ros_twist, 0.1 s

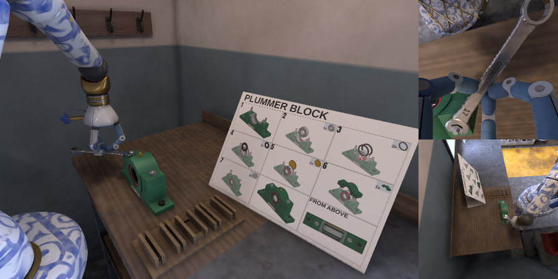R 410 147 939, -6 -3 -100, 88 47 -7, 10, tips 0 -22 133, 7 5 133, -7 4 133. Base. Camera 51 -475 1292, 75 50 -43, 56 -83 1

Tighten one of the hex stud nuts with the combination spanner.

twist: {linear: {x: 0.049, y: 0.008, z: 0.000}, angular: {x: 0.00, y: 0.00, z: -0.61}}
gripper: {position: 0.000}
thumb: {thumb_x: 0.000, thumb_y: 0.000, thumb_z: 0.000}
index: {index_x: 0.000, index_y: 0.000, index_z: 0.000}
middle: {middle_x: 0.000, middle_y: 0.000, middle_z: 0.000}
cmd_vel: {linear: {x: 0.000, y: 0.000}, angular: {z: 0.00}}
